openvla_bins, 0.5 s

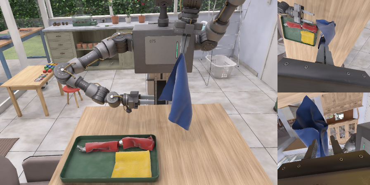R 71 38 1053, 100 -1 -8, 6 -47 88, 39. L 197 -187 871, -9 89 44, 100 9 2, 2. Base. Camera 756, -4 -88 -48

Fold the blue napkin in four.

151 128 127 128 128 128 85 128 128 128 128 128 128 7 128 128 128
